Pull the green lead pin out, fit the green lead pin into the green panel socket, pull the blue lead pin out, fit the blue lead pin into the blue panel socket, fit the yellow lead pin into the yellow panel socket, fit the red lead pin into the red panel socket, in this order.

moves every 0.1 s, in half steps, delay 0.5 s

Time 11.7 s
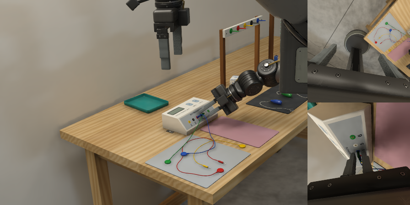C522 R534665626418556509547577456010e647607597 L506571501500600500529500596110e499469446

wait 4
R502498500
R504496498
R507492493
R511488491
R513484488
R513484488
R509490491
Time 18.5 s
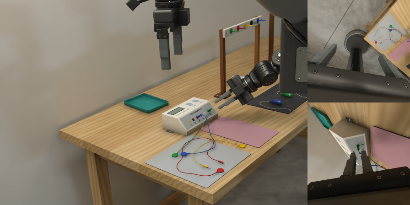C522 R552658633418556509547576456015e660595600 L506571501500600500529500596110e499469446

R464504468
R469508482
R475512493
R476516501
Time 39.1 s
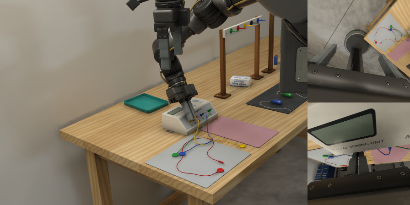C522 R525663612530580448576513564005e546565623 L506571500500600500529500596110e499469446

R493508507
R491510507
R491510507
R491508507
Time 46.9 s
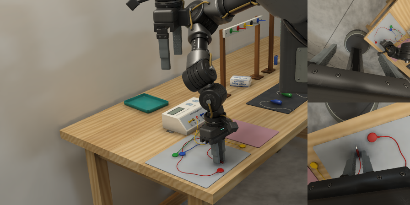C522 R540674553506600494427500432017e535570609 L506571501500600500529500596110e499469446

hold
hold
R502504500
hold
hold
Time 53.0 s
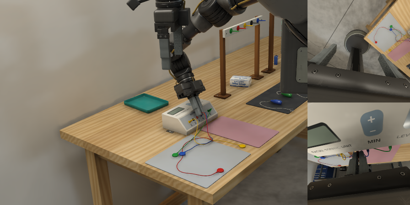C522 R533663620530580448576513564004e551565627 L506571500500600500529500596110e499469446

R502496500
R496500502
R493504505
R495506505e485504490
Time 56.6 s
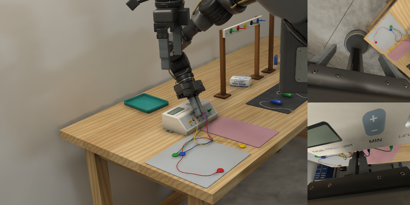C522 R533663620530580448576513564005e551564628 L506571500500600500529500596110e499469446

R498502502
R502500500
R504496498
R506494497
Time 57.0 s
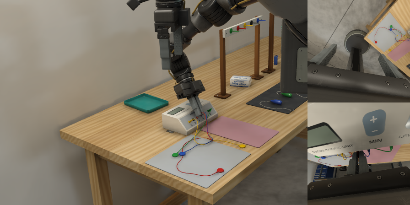C522 R533663620530580448576513564005e550565627 L506571500500600500529500596110e499469446

R506496499
R504498501
R501502504
R497506506
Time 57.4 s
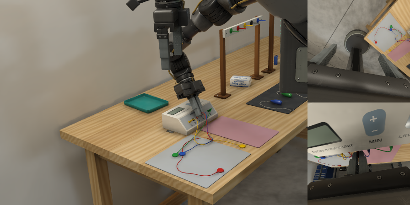C522 R533663620530580449576513564005e551564628 L506571501500600500529500596110e499469446

R495508507
R495506505
hold
hold
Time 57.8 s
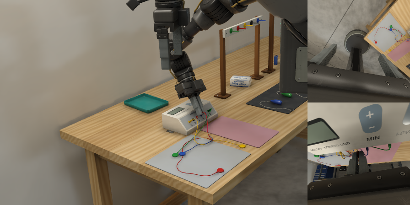C522 R534662620529581449576513564005e553563629 L506571500500600500529500596110e499469446

hold
R498504502
R500502502
R502498498
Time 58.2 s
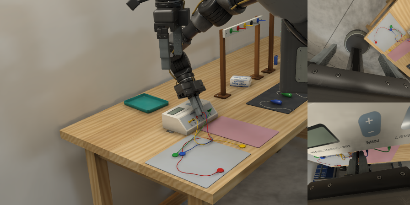C522 R533663621530580448576513564005e551565627 L506571500500600500529500596110e499469446

R505494495
R505494495
R505494495
hold
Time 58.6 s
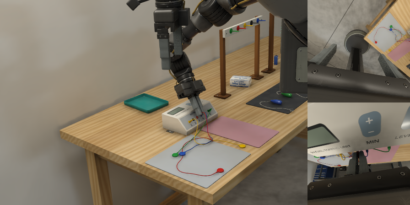C522 R533663621530580448576513564005e551565627 L506571500500600500529500596110e499469446

hold
hold
R498502500
R498506500502500502500
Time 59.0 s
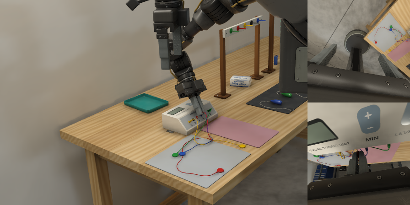C522 R534662620529581449576513564005e554563630 L506571501500600500529500596110e499469446

R498508498
R496508499502500502500
R494508503
R495506505
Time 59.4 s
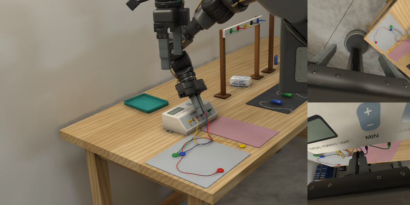C522 R534662620530580449576513564005e554563630 L506571501500600500529500596110e499469446

R497506504
R495504505
hold
hold
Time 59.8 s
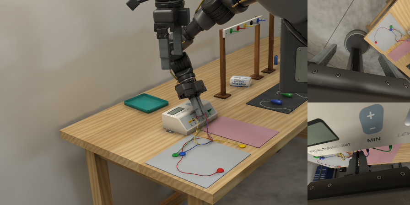C522 R534663620529582450575513564005e554564630 L506571501500600500529500596110e499469446

hold
hold
R497502504
R495504505
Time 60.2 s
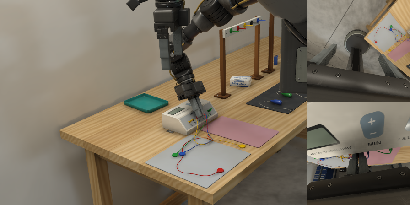C522 R533664620529581450575513564005e552565628 L506571500500600500529500596110e499469446

R493506507
R491508507
R491510509
R491510509
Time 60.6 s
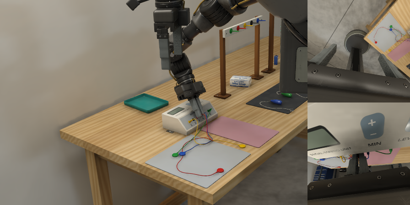C522 R533664620529581449575513564005e552565628 L506571500500600500529500596110e499469446

hold
hold
R495504505
R496502502
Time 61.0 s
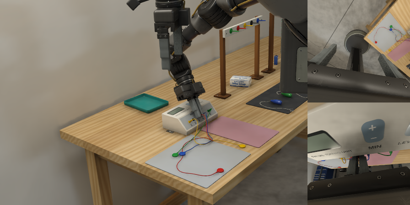C522 R532665621529581449576513564005e549567625 L506571500500600500529500596110e499469446

R498500500
R500498500
hold
hold
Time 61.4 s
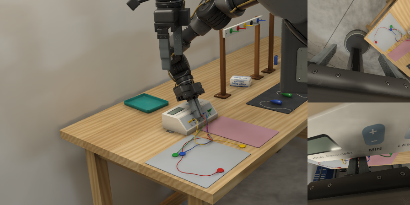C522 R532665621529581449576513564005e549567624 L506571500500600500529500596110e499469446

hold
R500498500500500502510
hold
hold
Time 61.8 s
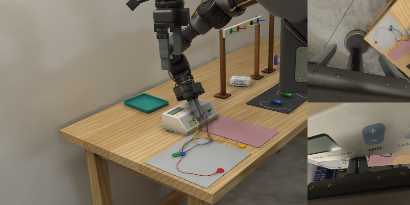C522 R532665621529581450575513564005e550566626 L506571501500600500529500596110e499469446

hold
hold
hold
R500496500
R498490502
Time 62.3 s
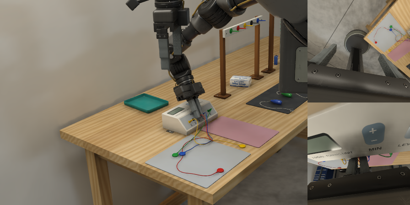C522 R532665621528582450575514564014e551566627 L506571501500600500529500596110e499469446

R497482506
R499476508502500500540
R499474508504500499540
R499470506508500503540
R502466502515496506527
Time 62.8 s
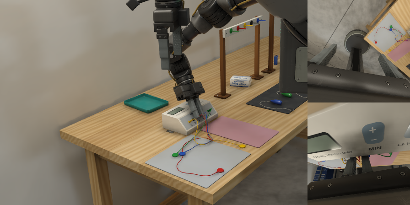C522 R532665621528582450575514564015e551566627 L506571501500600500529500596110e499469446

R502458500524494511500
R500452500530494514500
R500446500532494516500
R502448498530494516500
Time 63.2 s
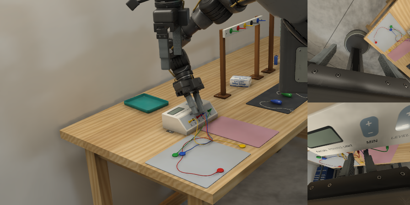C522 R531660623528582451575513564033e552562629 L506571501500600500529500596110e499469446

R500452498528494515500
R500464500522496511500
R500478500513496506500
R500490500
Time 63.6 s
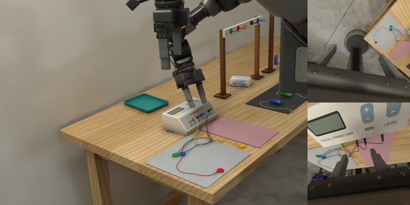C522 R532651623522592468572506569060e568551641 L506571501500600500529500596110e499469446

hold
R500500498500500500500
hold
hold
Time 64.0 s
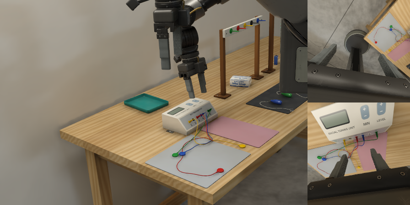C522 R532643623514598485569501572060e574546644 L506571500500600500529500596110e499469446

hold
hold
hold
hold
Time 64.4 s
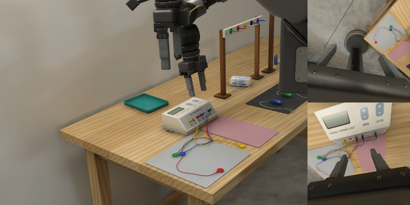C522 R532641623513598488569500573060e574545645 L506571501500600500529500596110e499469446

hold
hold
hold
hold
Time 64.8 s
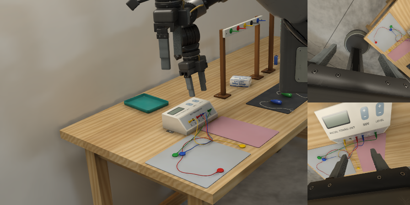C522 R532641623513598488569500573060e574545645 L506571501500600500529500596110e499469446

hold
hold
hold
hold
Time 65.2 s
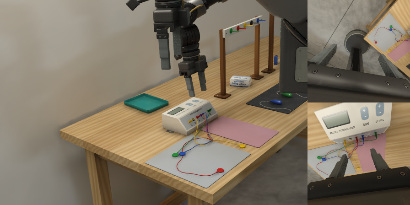C522 R532641623513598488569500573060e574545645 L506571501500600500529500596110e499469446

done
